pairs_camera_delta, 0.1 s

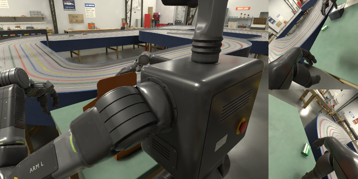R -64 -39 1059, -12 81 58, -98 -20 8, 93, tips 15 -8 124, 24 100 125, 6 101 125, -10 40 66, -22 39 60. L -356 81 693, 1 84 54, -8 53 -84, 36, tips 15 -21 125, 24 -72 126, 7 -72 125, -10 -40 66, -22 -39 60. Base. Camera 534, 1 -91 -42

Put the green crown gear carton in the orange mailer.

R: position x=-48 y=-10 z=+23 rotation rx=+3.0 ry=-0.8 rz=-0.5 grip=+1 index index_x=+0 index_y=-1 index_z=+0 middle middle_x=+0 middle_y=+0 middle_z=+0 ring ring_x=+0 ring_y=+0 ring_z=+0 little little_x=+0 little_y=+0 little_z=-1 | L: position x=+0 y=+0 z=+0 rotation rx=+0.0 ry=+0.0 rz=+0.0 grip=+1 thumb thumb_x=+0 thumb_y=+0 thumb_z=+0 index index_x=+0 index_y=+0 index_z=+0 middle middle_x=+0 middle_y=+0 middle_z=+0 ring ring_x=+0 ring_y=+0 ring_z=+0 little little_x=+0 little_y=-1 little_z=+0 | base forward=+0 left=+0 turn_left=+0.0
